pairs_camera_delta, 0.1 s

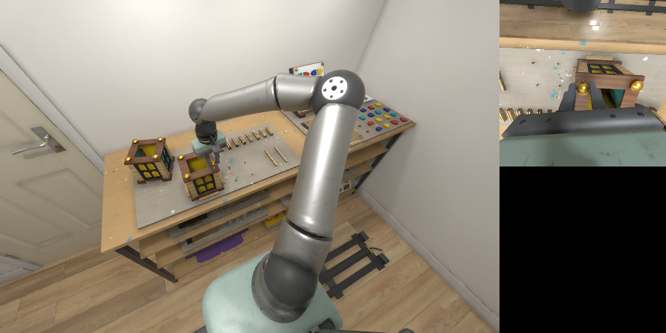R -141 -17 720, 0 65 76, -84 42 -36, 24. Base. Camera 727, 0 -65 -76

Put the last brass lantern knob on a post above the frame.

position x=+0 y=+2 z=+2 rotation rx=+0.0 ry=+0.0 rz=+0.0 grip=-8
